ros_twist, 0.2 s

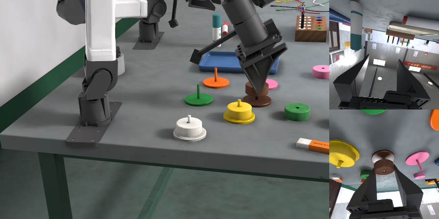R 392 -183 41, 46 4 -89, -11 99 -2, 49. L 268 316 108, 96 -15 -22, 16 99 2, 75. Camera 377 -1216 443, -17 90 -41, 99 16 -5

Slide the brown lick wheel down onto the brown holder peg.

right_twist: {linear: {x: -0.011, y: -0.004, z: -0.062}, angular: {x: -0.01, y: 0.03, z: 0.00}}
right_gripper: {position: 0.044}
left_twist: {linear: {x: 0.000, y: 0.000, z: 0.000}, angular: {x: 0.00, y: 0.00, z: 0.00}}
left_gripper: {position: 0.075}
